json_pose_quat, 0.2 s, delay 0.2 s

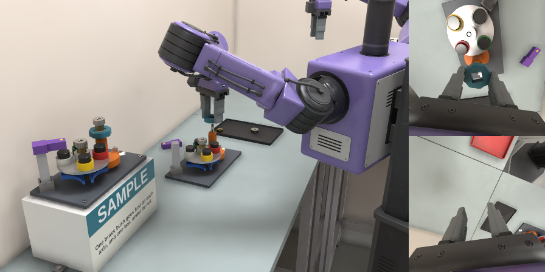R 449 -350 325, 0 0 -100, -82 57 0, 40. L 449 166 156, 0 0 -100, 100 -2 0, 45. Base. Camera -472 1036 653, 68 -61 -41, -68 -74 -1
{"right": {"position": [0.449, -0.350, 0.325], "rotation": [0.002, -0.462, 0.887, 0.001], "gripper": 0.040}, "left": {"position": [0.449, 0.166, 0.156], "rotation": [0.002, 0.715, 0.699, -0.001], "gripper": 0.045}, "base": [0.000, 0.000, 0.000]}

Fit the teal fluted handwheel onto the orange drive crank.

{"right": {"position": [0.449, -0.349, 0.325]}, "left": {"position": [0.449, 0.165, 0.149], "rotation": [0.001, 0.715, 0.699, 0.001], "gripper": 0.035}}
